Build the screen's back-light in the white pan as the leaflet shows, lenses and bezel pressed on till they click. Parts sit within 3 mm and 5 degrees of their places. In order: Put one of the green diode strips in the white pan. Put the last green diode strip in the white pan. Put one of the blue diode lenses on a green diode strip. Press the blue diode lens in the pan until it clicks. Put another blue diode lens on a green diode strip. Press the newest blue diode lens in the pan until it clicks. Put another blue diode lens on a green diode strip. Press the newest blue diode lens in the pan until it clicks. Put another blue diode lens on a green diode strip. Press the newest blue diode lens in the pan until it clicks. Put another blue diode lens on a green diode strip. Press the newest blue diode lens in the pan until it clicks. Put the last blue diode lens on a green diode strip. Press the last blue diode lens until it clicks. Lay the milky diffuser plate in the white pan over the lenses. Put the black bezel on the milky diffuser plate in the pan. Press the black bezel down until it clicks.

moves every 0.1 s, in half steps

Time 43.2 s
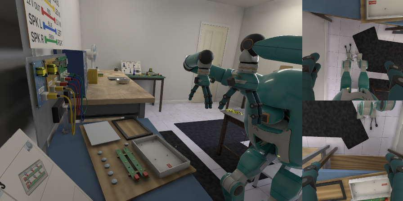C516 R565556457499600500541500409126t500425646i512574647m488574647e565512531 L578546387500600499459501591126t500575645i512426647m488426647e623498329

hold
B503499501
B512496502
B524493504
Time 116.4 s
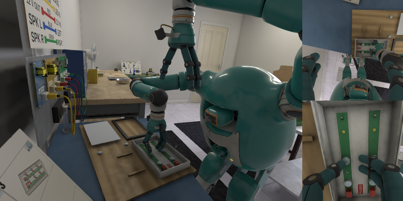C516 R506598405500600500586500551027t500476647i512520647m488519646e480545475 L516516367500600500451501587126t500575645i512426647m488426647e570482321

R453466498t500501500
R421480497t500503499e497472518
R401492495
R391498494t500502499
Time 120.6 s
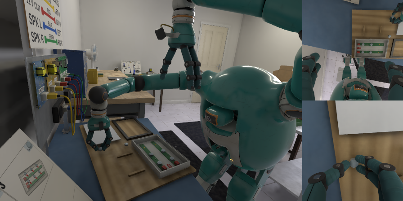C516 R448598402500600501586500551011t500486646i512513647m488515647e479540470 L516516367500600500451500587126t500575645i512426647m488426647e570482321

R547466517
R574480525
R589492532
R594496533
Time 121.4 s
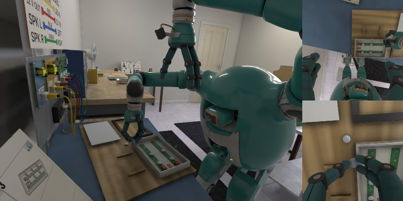C516 R484594415499600500586501551011t500486646i512513647m488515647e481537490 L516516367500600500451500587126t500575645i512426647m488426647e570481321

R596502534
R592500533
R583500530
R566500523
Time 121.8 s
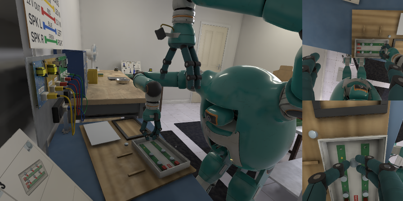C516 R503594422499600500586501551011t500486646i512513647m488515647e482537494 L516516367500600500451500587126t500575645i512426647m488426647e570481321

R549502517
R536504513
R519502506
hold
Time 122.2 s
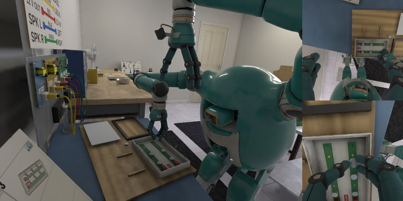C516 R510595425500600500586500551011t500486646i512513647m488515647e482538494 L516516367500600500451500587126t500575645i512426647m488426647e570481321

hold
hold
R495516503504500495500
R491532503505500489500
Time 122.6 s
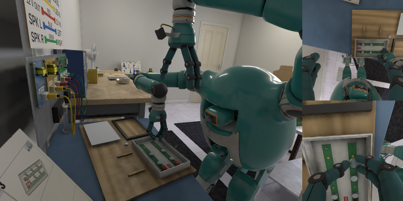C516 R509597425502600502586497551011t500486646i512513647m488515647e482539494 L516516367500600500451500587126t500575645i512426647m488426647e570481321

R493532502
R497524501
R500516500
R501512498
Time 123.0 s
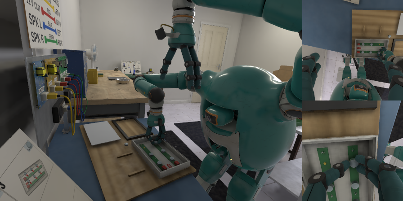C516 R508602425505600503586495551011t500486646i512513647m488515647e483542495 L516516367500600500451501587126t500575645i512426647m488426647e570481321

R500508500
R500506500
hold
hold
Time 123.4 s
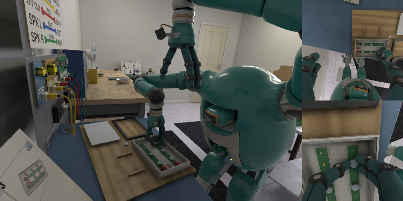C516 R508603425505600503586495551011t500486646i512514647m488515647e483543495 L516516367500600500451501587126t500575645i512426647m488426647e570481321

hold
Rt500501500i500499500
Rt500499500i500499500m500499500
Rt500498500i500502500m500502500
Rt500497500i500503500m500503500
Rt500497500i500504500m500504500
Rt500497500m500502500
Ri500501500
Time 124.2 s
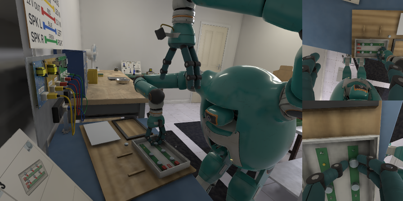C516 R508603425505600503586495551019t500482646i512517647m488518647e483543495 L516516367500600500451501587126t500575645i512426647m488426647e570481321

Rt500499500m500499500
R500494500
R500480500
R499476491499500502500
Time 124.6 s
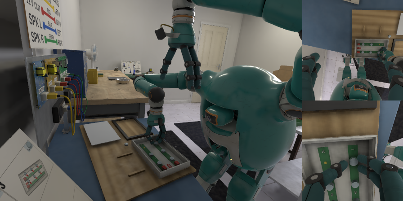C516 R508600425504600503586495551019t500481646i512517647m488517647e483542495 L516516367500600500451501587126t500575645i512426647m488426647e570481321

R495486475496500507500
R494500473495500509500
R498512487
R501518498
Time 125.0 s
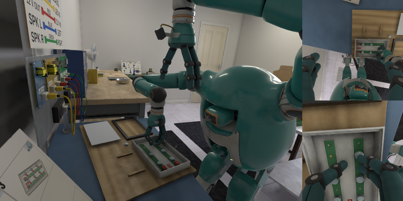C516 R507600421500600500586500551018t500481646i512517646m488517647e482542491 L516516367500600500451501587126t500575645i512426647m488426647e570481321

R499520502
R497522501
Ri500502502
Ri500503503
hold
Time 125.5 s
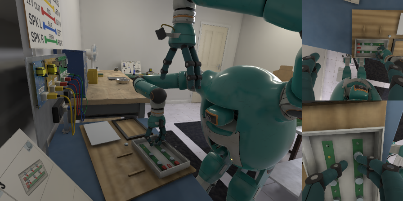C516 R508601421500600501586499551018t500481646i512515644m488517647e482543491 L516516367500600500451500587126t500575645i512426647m488426647e570481321

Ri500504504
R498512499t500497500i500508505m500503500
R496502499i500509505e499492504
R494488500498494499500i500509505
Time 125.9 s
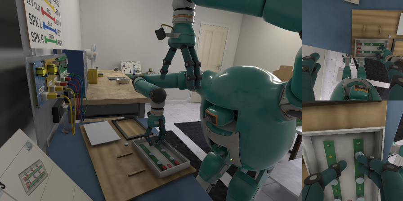C516 R507600421500600501586499551023t500479646i512518647m488519647e482542491 L516516367500600500451501587126t500575645i512426647m488426647e570482321

R491476501498482499500i500509504
R474468502497472501500i500503501
R449472503500468500500i500497498
R428484503500466500500
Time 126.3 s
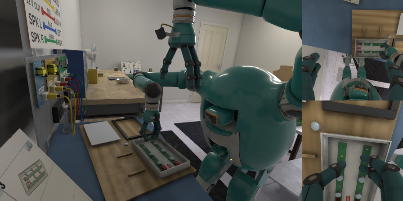C516 R499595421500600501574499568026t500478646i512522648m488520647e482537493 L516516367500600500451500587126t500575645i512426647m488426647e570481321

R419494504500464500500
R419500506500466500500
R419502504500466500500
R424506504499464502500
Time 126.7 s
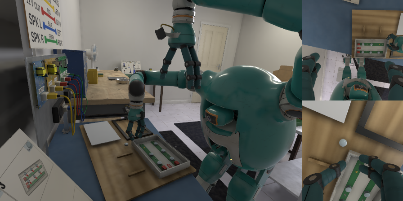C516 R482594422501600501553499584025t500478646i512521647m488520647e483535496 L516516367500600500451501587126t500575645i512426647m488426647e570481321

R436512503499464502500
R455520503500468500500
R474522502500476500500
R489518501499484502500
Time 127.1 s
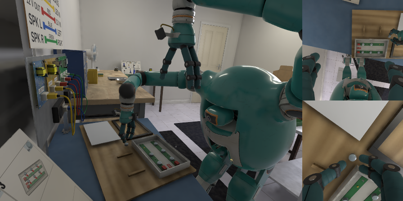C516 R473598422501600501535499594025t500478646i512521647m488520647e483537496 L516516367500600500451501587126t500575645i512426647m488426647e570481321

R497510501
hold
R500500500
hold
R500504500
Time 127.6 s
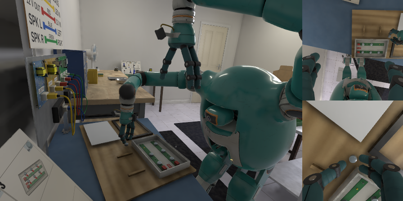C516 R473599422500600501533499594025t500478646i512521647m488520647e483537496 L516516367500600500451501587126t500575645i512426647m488426647e570481321

R500514500
R498522499
R498520499
R501516498
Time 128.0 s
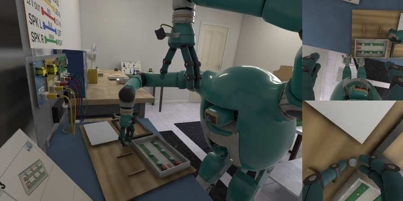C516 R473603422500600501533499594025t500478646i512521647m488520647e483539496 L516516367500600500451501587126t500575645i512426647m488426647e570481321

R501512498
R500508500
hold
hold
Rt500506500i500494500m500495500
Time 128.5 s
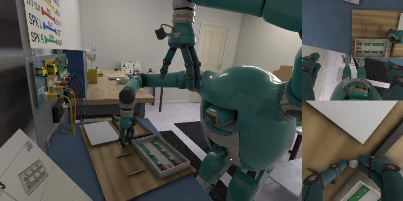C516 R473604422500600500533500594025t500478646i512521647m488520647e483540496 L516516367500600500451500587126t500575645i512426647m488426647e570481321

hold
Ri500494500m500495500
Rt500507499i500493499m500494500
Rt500507499i500494499m500495500
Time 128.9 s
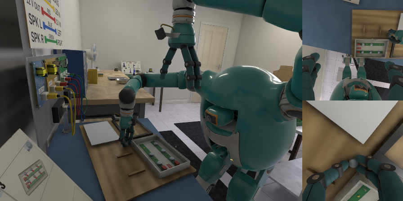C516 R473604422500600500533500594012t500484646i512513647m488514647e483540496 L516516367500600500451500587126t500575645i512426647m488426647e570481321

Ri500494500m500494500
Rt500502499i500499499m500499499
hold
Ri500500499
hold
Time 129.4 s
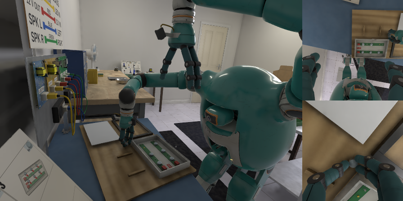C516 R473604422500600500533500594011t500484646i512512646m488513647e483540496 L516516367500600500451500587126t500575645i512426647m488426647e570481321

R500498500
R500490500
R500480500500506500500
R500472500500518500500
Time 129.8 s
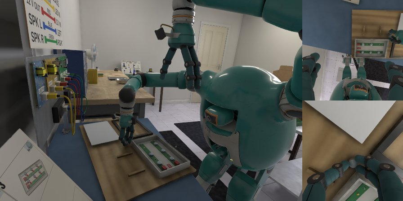C516 R473602422500600501535499594011t500485646i512512647m488513647e483539496 L516516367500600500451501587126t500575645i512426647m488426647e570481321

R509468497500526500500
R521464492500532500500
R537468488500534500500
R550480486500534500500e496490492
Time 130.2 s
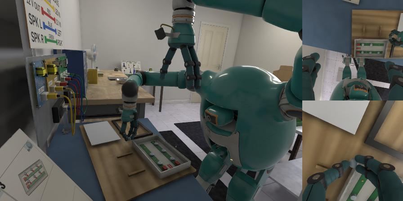C516 R477595421500600500555500583011t500485646i512512647m488513647e483536496 L516516367500600500451501587126t500575645i512426647m488426647e570481321

R555492486500534500500
R557498484501536498500
R553500485501536498500
R546502487500536500500
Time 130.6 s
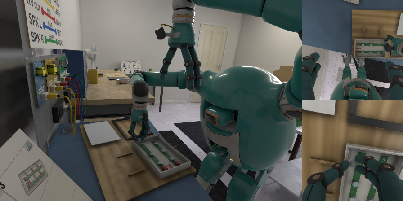C516 R489594418500600501575499566011t500485646i512512647m488513647e482537492 L516516367500600500451501587126t500575645i512426647m488426647e570482321

R536502490500530500500
R527502494500524500500
R516502496500516500500
hold
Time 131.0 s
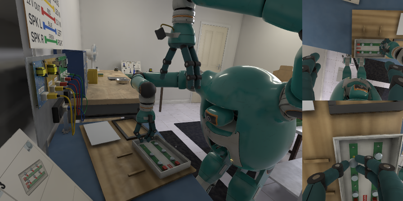C516 R495594416500600500586500551011t500485646i512512647m488513647e481538490 L516516367500600500451501587126t500575645i512426647m488426647e570482321

hold
hold
R500516500
R499530502
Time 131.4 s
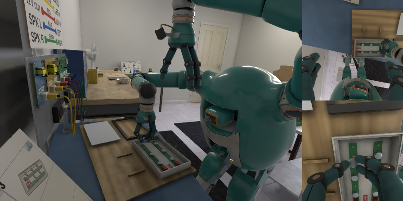C516 R495596416500600500586500551011t500485646i512512647m488513647e481539490 L516516367500600500451501587126t500575645i512426647m488426647e570482321

R501530503
R500524500
R500518500
R500512500
